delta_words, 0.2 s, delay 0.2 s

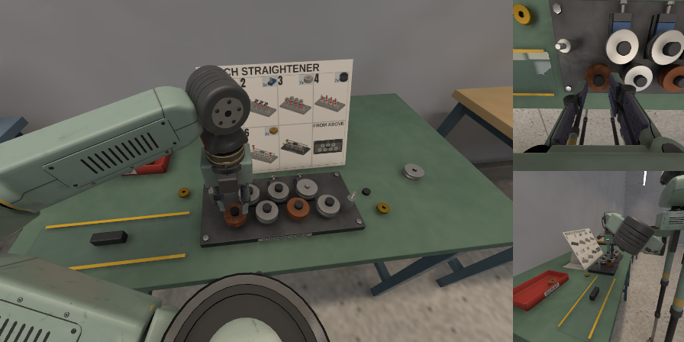R -51 393 254, 0 100 0, 99 0 12, 34. Base. Head -7 49. Camera 495, 0 75 66, 100 0 0

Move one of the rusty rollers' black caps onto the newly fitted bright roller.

R down 5 tipaway 0 B500500500
